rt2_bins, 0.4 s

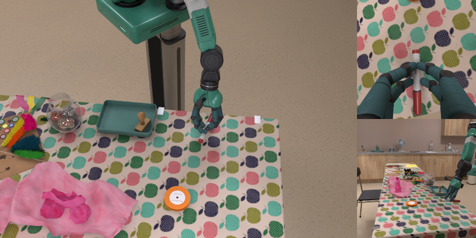R 151 581 59, 28 27 -92, 49 -87 -11, 0, tips 18 -6 146, 18 7 146, -18 14 146, -18 -14 146. Camera 723 1180 1099, -39 -51 -77, -79 61 -1

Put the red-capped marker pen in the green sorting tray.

0 138 114 142 128 128 119 255 128 128 128 128 128 128 128 128 128 128 128 128
